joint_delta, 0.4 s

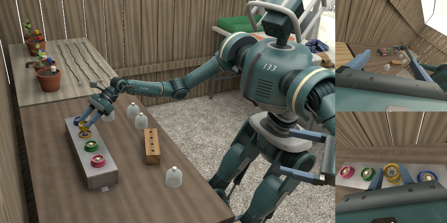R joints 46 20 -16 66 -142 54 -13, 728 -261 125, 79 24 -57, 29 -96 -1, 44. L joints -9 53 55 103 -51 82 -28, 368 434 359, 63 -78 -7, -72 -61 32, 110. Torso joints 399. Base. Camera 925 881 825, -39 -78 -50, -90 42 4

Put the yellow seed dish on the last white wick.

R485496495480503466484496 B500500500
